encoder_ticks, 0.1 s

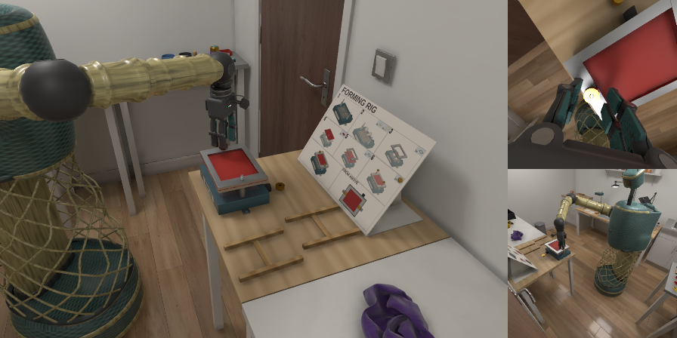R joints 105 20 75 97 103 79 87, 725 73 136, 0 0 -100, -24 -97 0, 44. Torso joints 637. Base. Camera 1048 -918 706, -18 81 -55, 98 22 0
3241,2280,2898,3151,3219,2942,3040,44,637,0,0,2048

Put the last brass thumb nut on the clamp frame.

3251,2279,2915,3114,3237,2970,2916,44,637,0,0,2048
